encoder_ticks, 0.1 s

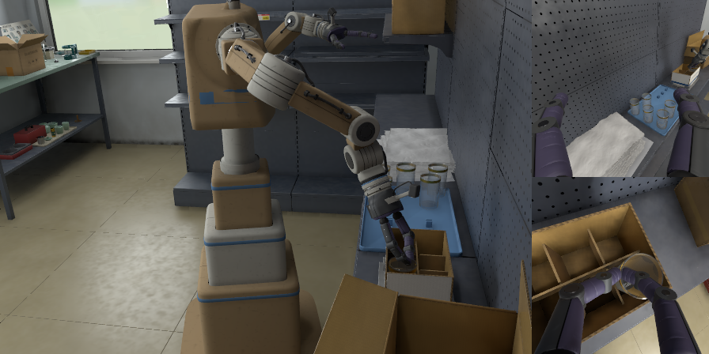R joints 92 81 -124 95 -45 -36 -131, 349 -661 112, 30 -50 -81, -67 -71 19, 0, tips 0 -6 145, 0 7 146. L joints 20 52 9 127 -55 9 161, 420 203 425, 54 -83 -14, -84 -53 -11, 126, tips 0 75 146, 0 -74 147. Torso joints 537. Base. Camera 30 -1646 723, 3 92 -38, 100 -5 -5
3098,2970,637,3129,1541,1637,553,0,0,-6,145,0,7,146,2271,2638,2149,3498,1418,2153,3876,126,0,75,146,0,-74,147,537,0,0,2048

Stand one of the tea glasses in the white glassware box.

3080,2964,631,3120,1572,1641,550,0,0,13,134,0,-26,125,2271,2638,2149,3498,1418,2153,3875,126,0,75,146,0,-74,147,537,0,0,2048
